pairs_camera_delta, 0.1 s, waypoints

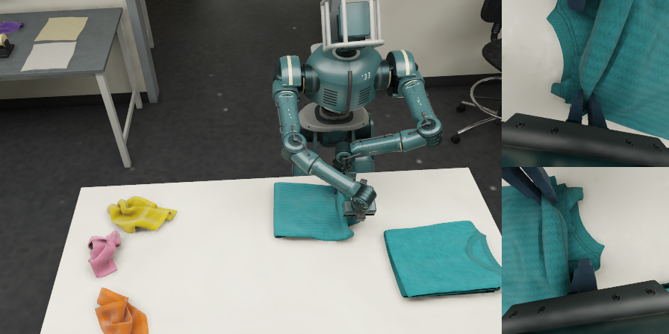R 386 186 1842, 2 41 91, 100 -4 0, 0. L 342 93 1932, 3 70 71, -100 5 0, 10. Base. Camera 2281, -4 -70 -71

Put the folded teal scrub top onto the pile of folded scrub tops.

R: position x=+0 y=+3 z=+3 | L: position x=+0 y=+0 z=+0 rotation rx=-0.1 ry=+0.0 rz=-0.2 grip=-4 | base forward=+0 left=+0 turn_left=+0.0
